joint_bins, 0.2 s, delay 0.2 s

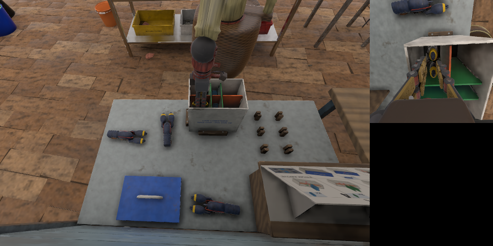R joints 1 -4 72 80 1 31 72, 500 0 185, 1 1 -100, -96 -28 -2, 23. Torso joints 355. Base. Camera 951 101 821, -44 -18 -88, -32 95 -4

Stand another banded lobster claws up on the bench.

128 127 127 129 128 130 128 44 128 128 128 128
